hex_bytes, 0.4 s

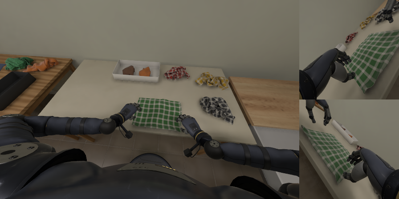R 186 587 222, -13 92 37, -35 -39 85, 37, tips 15 21 124, 21 73 125, 4 73 125, -12 73 122, -27 76 109. L -83 580 295, 20 92 33, -53 38 -76, 36, tips 15 -21 125, 21 -73 125, 4 -73 125, -12 -73 122, -28 -75 109. Base. Head 8 55. Camera 1465, 0 82 57, 100 0 0

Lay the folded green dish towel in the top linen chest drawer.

7EC87682E9339004DE91780080080080080080080080D80080080D8018008008007885C98DB6DD91FB3293F80080C8008007F28008007F28008007F28018007F0800800800800800800
